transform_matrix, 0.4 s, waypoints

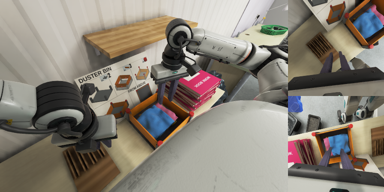R 331 -337 215, 0 0 -100, 33 94 0, 36. L 339 -48 188, 15 -9 -99, -50 -87 0, 26. Base. Head -40 46. Camera 132 -52 582, 53 -45 -72, -64 -77 0
right matrix: -0.945 0.327 -0.002 0.331 0.327 0.945 0.003 -0.337 0.003 0.002 -1.000 0.215; gripper: 0.036
left matrix: 0.856 -0.496 0.149 0.339 -0.488 -0.868 -0.087 -0.048 0.172 0.001 -0.985 0.188; gripper: 0.026
base: 0.000 0.000 0.000
head: -0.698 0.802

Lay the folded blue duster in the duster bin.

right matrix: -0.909 0.417 -0.003 0.321 0.417 0.909 0.003 -0.341 0.004 0.002 -1.000 0.235; gripper: 0.078
left matrix: 0.856 -0.496 0.149 0.324 -0.488 -0.869 -0.087 -0.035 0.173 0.001 -0.985 0.208; gripper: 0.072
head: -0.696 0.802
